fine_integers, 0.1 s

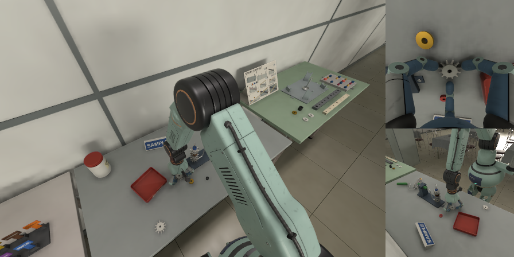R 422 118 5, -1 0 -100, 30 95 0, 50, tips 0 -32 132, 29 16 133, -29 17 133. Base. Camera 47 182 754, 65 -24 -73, -35 -94 0
42217,11782,535,-4830,-30957,-27,4952,0,-3194,13234,2853,1637,13273,-2900,1668,13284,0,0,0

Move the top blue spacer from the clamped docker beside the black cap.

42216,11782,2735,-4827,-30947,-22,4802,0,-3207,13300,2758,1632,13226,-2865,1644,13361,5,-1,0
